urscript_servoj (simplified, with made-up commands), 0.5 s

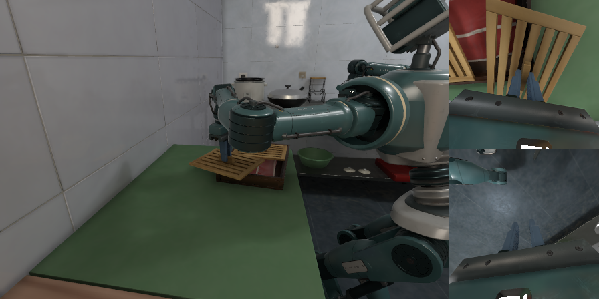R joints 112 67 -95 128 -74 97 -41, 338 -257 148, 0 -1 -100, 98 22 0, 22. L joints 103 84 -98 111 95 -93 47, 374 408 89, 0 -5 -100, -34 94 -4, 13. Torso joints 289. Base. Camera -250 831 398, 78 -52 -35, -56 -83 -2
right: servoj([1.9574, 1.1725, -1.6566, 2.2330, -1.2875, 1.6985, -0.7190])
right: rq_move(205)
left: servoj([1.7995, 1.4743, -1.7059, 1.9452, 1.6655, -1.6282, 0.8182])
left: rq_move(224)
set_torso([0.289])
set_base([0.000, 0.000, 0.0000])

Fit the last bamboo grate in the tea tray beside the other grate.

right: servoj([1.9536, 1.1715, -1.6477, 2.2312, -1.2850, 1.7035, -0.7184])
left: servoj([1.9053, 1.3968, -1.8250, 2.1720, 1.7043, -1.5524, 1.4244])
left: rq_move(254)
set_torso([0.287])
set_base([0.000, 0.000, 0.0002])
